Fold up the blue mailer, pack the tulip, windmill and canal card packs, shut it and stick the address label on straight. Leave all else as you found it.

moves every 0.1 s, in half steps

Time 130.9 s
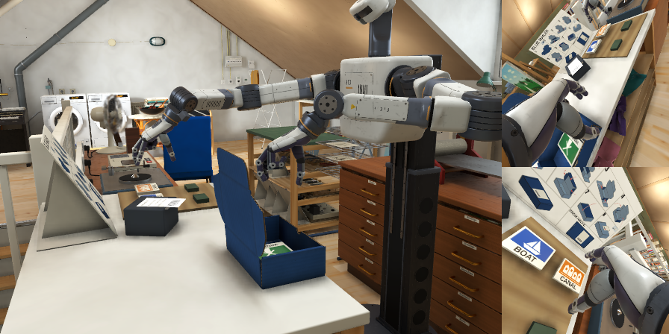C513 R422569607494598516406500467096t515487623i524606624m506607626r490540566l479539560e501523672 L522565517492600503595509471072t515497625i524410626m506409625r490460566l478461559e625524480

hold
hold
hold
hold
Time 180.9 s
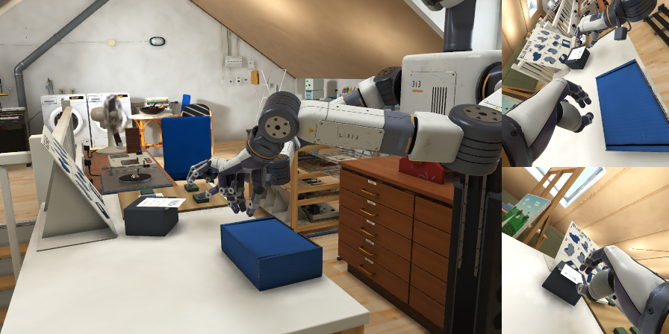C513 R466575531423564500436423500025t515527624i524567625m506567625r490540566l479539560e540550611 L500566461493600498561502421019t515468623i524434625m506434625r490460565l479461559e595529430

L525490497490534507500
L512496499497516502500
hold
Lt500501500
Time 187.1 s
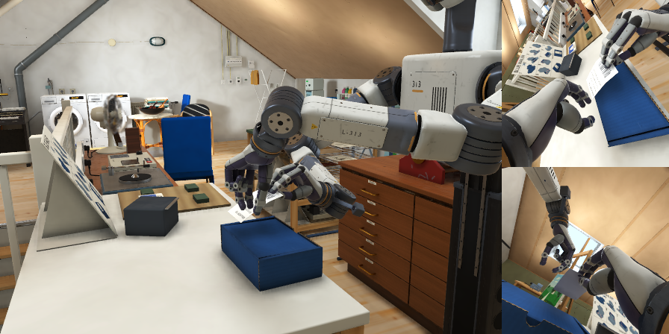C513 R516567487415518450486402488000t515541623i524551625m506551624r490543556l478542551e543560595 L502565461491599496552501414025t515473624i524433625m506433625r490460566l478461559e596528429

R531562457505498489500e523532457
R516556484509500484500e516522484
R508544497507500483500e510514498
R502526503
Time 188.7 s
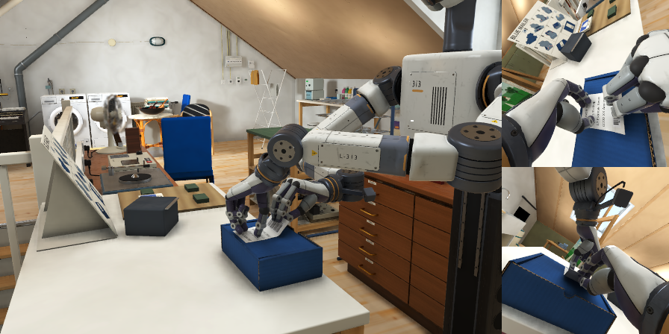C513 R518580482435565461440424474000t515541623i524551625m506551624r490543556l478542551e545563590 L501582474497600498580502440025t515473624i524433625m506433625r490460566l478461559e597536431

R495500496507502478500 L499518498
Rm499493496
R499502498
hold
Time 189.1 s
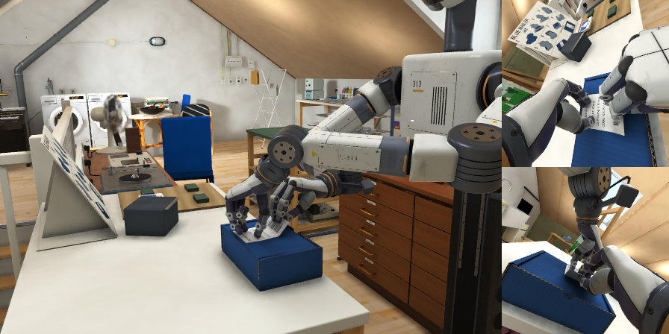C513 R518580482440570463435429472000t514541623i524551625m506551624r490543556l478542551e545562589 L501583474496600498580502440026t515474624i524433625m506433625r490460566l478461559e597537431

Lt501499500m500499500
Li499499501
hold
R496502498
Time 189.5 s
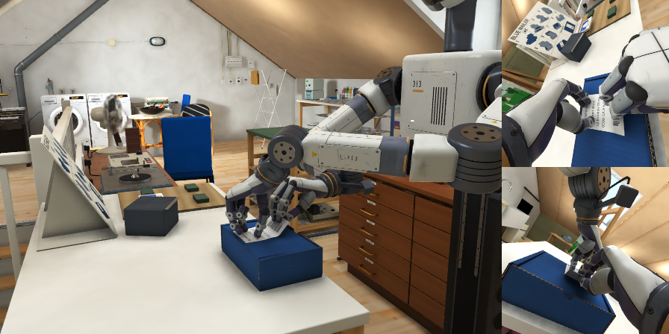C513 R518580482439570463435429472000t514541623i524551625m506551624r490543556l478542551e545562589 L501583474496600498580502440026t514474624i523434625m506433625r490460566l478461559e597537431

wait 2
Li500498500
Lt502498500
hold
Rt500507498i499498499m500496498 Li500498500
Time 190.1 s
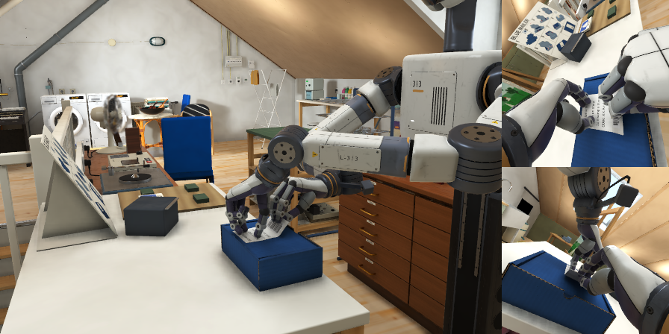C513 R518580482439570463435429472000t514541623i524551625m506551624r490543556l478542551e545562589 L501583474496600498580502440026t515474624i523433625m506433625r490460566l478461559e597537431

Rt501500500i500499500m500499500
Rt500498500i500502500m500502500
Rt500496500i500504500m500504500 Li501498501
Rt500493500i501511500m500510500r500499502l500499501
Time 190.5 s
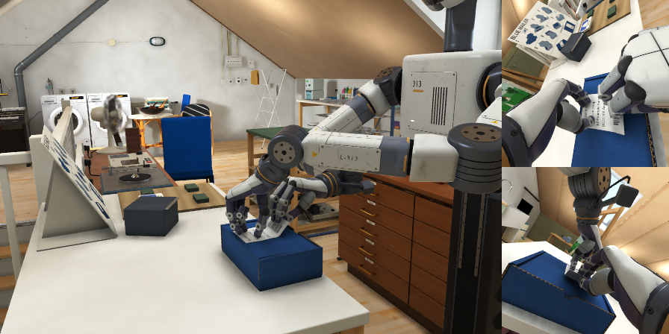C513 R518580482439570463435429472000t514538623i524553625m506553624r490543556l478542551e545562589 L501583474496600498580502440026t515473624i523433625m506433625r490460566l478461559e597537431

Rt501491501i500509501m500509501r501497503l500499504 L499514498502500499500i501499501
Rt501491501r500498506l500499503
Rt502493501r500499504l501499505
Rt502495500i500501500m501501500l500500503
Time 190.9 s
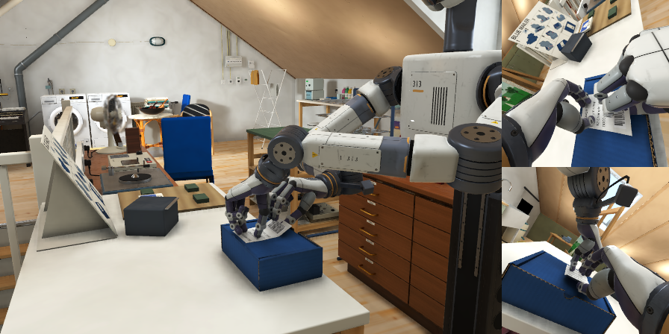C513 R518580482439570463435429473019t514528624i524562625m506562625r490540561l478540555e545562589 L501583474496600499580502440026t515474625i524433626m506433625r490460566l478461559e597537431

Rr500500502l500500503
R503502500r500500502l500500502
R511502505t501501500r500500502 Li500498500
R520502508r500500502
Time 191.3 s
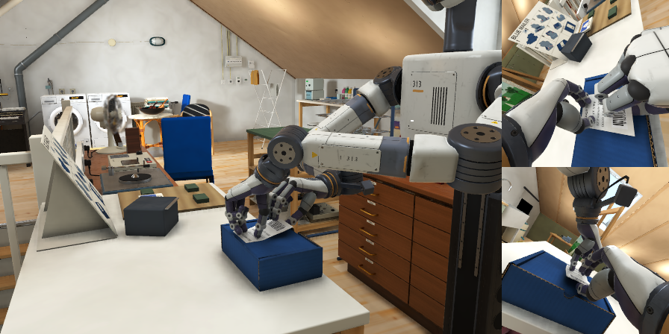C513 R518580482439570463435429473020t515527624i524562625m507562625r490540563l478540558e545562589 L501583474497600499580502440026t516474625i524434625m506433625r490460566l478461559e597537431

R527500510t501500500r500500502 Lt500498499
R530496515t500503500r500500502l501499501 Lt499498500
R536492516e502502506
R532490514t499503500
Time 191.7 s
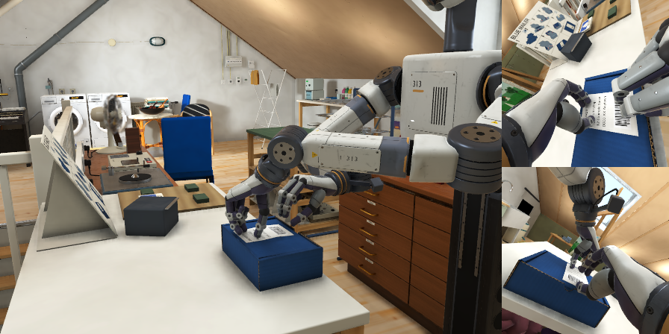C513 R525579485439570463435429473018t516529624i524562625m507562625r490540566l479539559e546564591 L501583474497600499580502440026t516473624i524432625m506433625r490460566l478461559e597537431

R517494507
Lt499499500i500501500
hold
hold
hold
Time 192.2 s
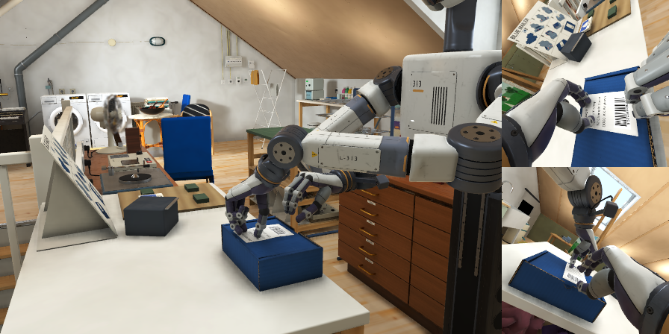C513 R527578486439570463435429473017t515531624i524562625m507562625r490540566l479539559e546564591 L501583474497600499580502440026t515473624i524432625m506433625r490460566l478461559e597537431

R492468527505492497500t500493500i500507500m500507500 L507498500t499499500
R481442560510482493500t500483500i500518500m500518500e465448583 L517482503500502500500
R455442593516472489500t500484500e460416635 L535480512e523488474
R435466606520466486500e474398665 L549488522t500501500
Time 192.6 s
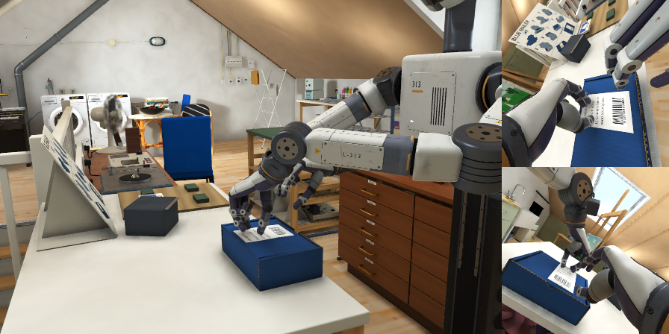C513 R523570496447575461436434461045t515517624i524577626m507577625r490540566l479539559e541555605 L504580475497600499580502440025t514472624i524433625m506433625r490460566l478461559e599536428

R423480613521462485500e497388670 L543510519
R418486613520460483500e515380658 L524524510
R418486609520462483500 L507526503
R423488603520464483500 L502520499
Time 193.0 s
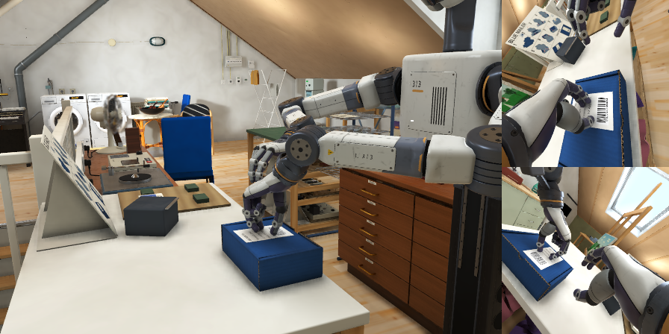C513 R510568516463584461442446439052t515514624i524580625m507580625r490540566l479539559e542532636 L510583478496600499580502440025t514473624i524433625m506433625r490460566l478461559e603537426

R436486586515470487500 Lt501500500
R448488566512478489500 L502512499
R468496535505488494500 L504496499
R485500513 L512480504t502501500
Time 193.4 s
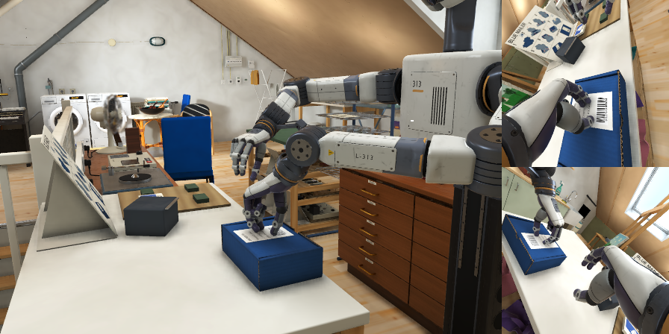C513 R499565532477590464451457424052t515513624i524580625m507580625r490540566l479539559e546517645 L510583478497600499580502440025t514473624i524433625m506433625r490460566l478461559e603537426

L531476513
L548486520
L544510518t499500500
L523526508
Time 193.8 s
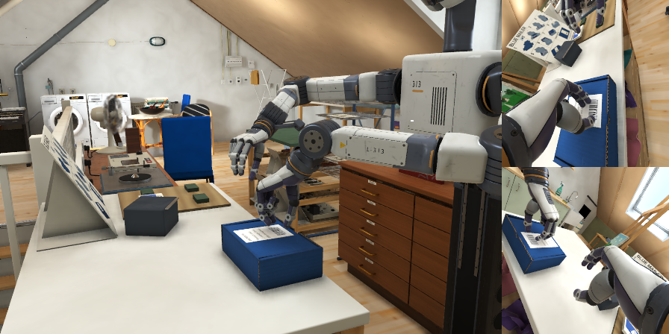C513 R499565532477590464452457424052t515513624i524580625m507580625r490540566l479539559e546517646 L517580480497600499580502440026t516474624i524433625m506433625r490460566l478461559e607537422

R499502498502500499500 L504526502
L498520501
hold
Lt500499500
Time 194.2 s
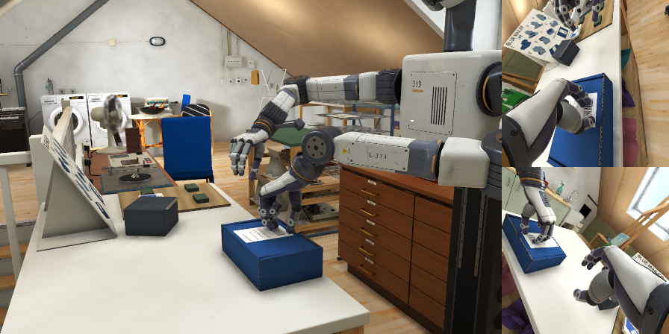C513 R499565532478591464451458423052t515513624i524580625m507580625r490540566l479539559e546516645 L519583481496600499580502440027t514474624i524433625m506433625r490460566l478461559e608538422

hold
hold
Rt500488500i500511500m500511500 L505466487501498502500t501513500i500485500m500488500
Rt500478500i500523500m500523500 L514426468503494505500t502528500i501470499m500476500e524462471
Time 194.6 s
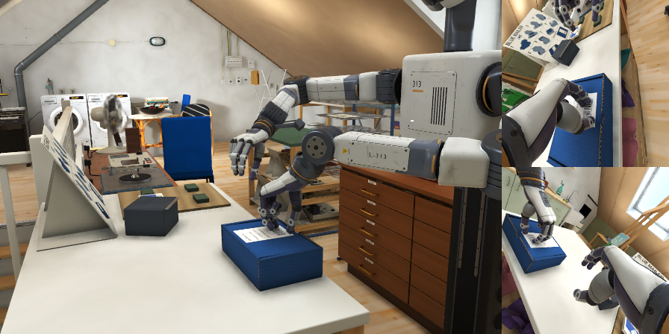C513 R499565532478591464451458423056t515511624i524583626m507583625r490540566l479539559e546516645 L519582481497600499580502440031t515476624i524430626m506430625r490460566l478461559e608538422

Rt500477499m500524501 L528416432508486514500t501533499i499463498m500466500
Rt500485498m500515500 L546448402511480519500t500526499i499477499m500473500
Ri500504499 L557474382512474521500t499514498
Ri500503499 L557484379513474522500i500498500
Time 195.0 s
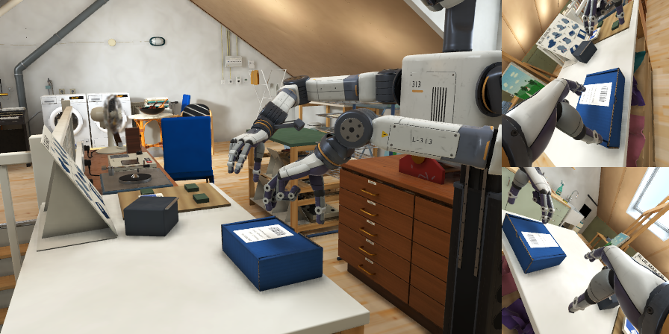C513 R499565532478591464451458423096t515488623i524604625m507606626r490540566l479539559e546516645 L526570464485599504586515451096t515510623i523395624m506395626r490460566l478461559e626533411

L555488381513474522500t500502500
L555488381513474522500m500499500
L554486386512476521500
L551488391511476519500
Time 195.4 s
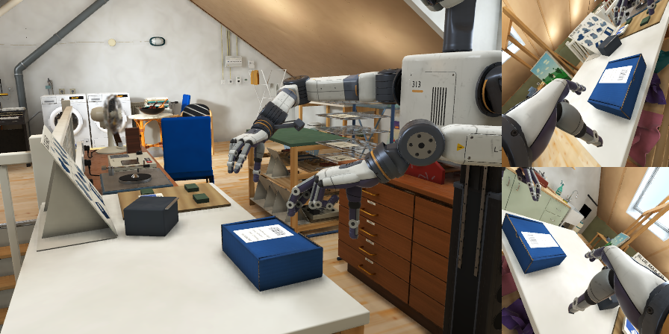C513 R499565532478591464451458423096t515488623i524606624m507606625r490540566l479539559e546516645 L537567440469595508589532469096t515513623i523394624m506394626r490460566l478461559e652530405

L542490410509480516500
L531494429506484513500
L515496462503492508500
hold
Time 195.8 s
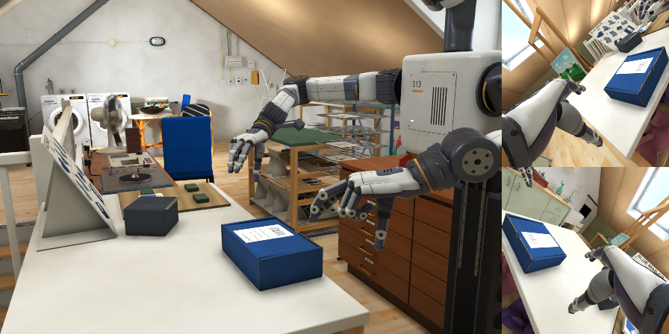C513 R499565532478591464451458423096t515488623i524606624m507606625r490540566l479539559e546516645 L543565426459591509589542481096t515512623i523394624m506394626r490460566l478461559e665525405

L500500500
hold
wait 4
R501498502
hold
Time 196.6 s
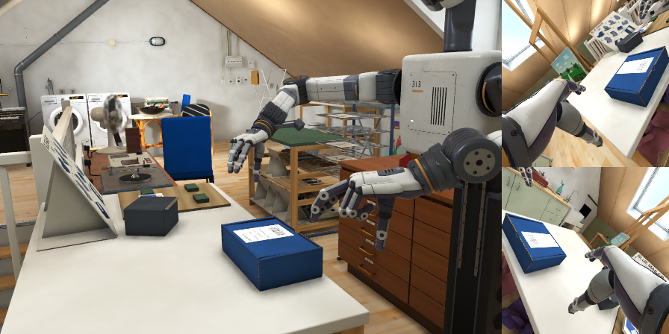C513 R499565532478591464451458423096t515488623i524606624m507606625r490540566l479539559e546516645 L543565426459591509589542480096t515512623i523394624m506394626r490460566l478461559e665525405

hold
hold
hold
hold
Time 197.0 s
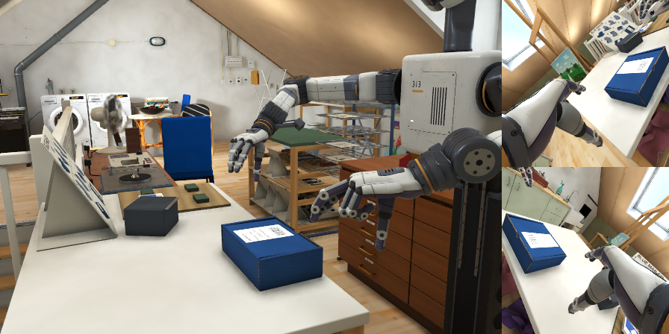C513 R499565532478591464451458423096t515488623i524606624m507606625r490540566l479539559e546516646 L543565426459591509589542480096t515512623i523394624m506394626r490460566l478461559e665525405

hold
hold
hold
hold
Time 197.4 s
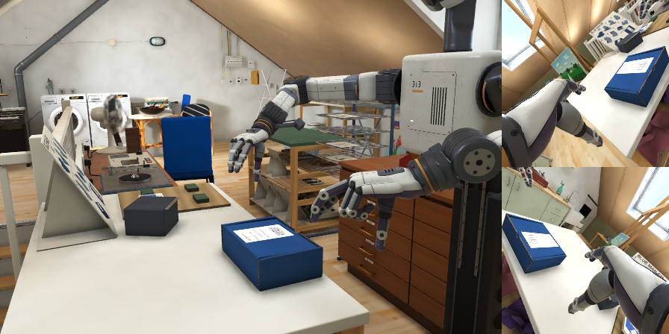C513 R499565532478591464451458423096t515488623i524606624m507606625r490540566l479539559e546516646 L543565426459591509589542480096t515512623i523394624m506394626r490460566l478461559e665525405

done
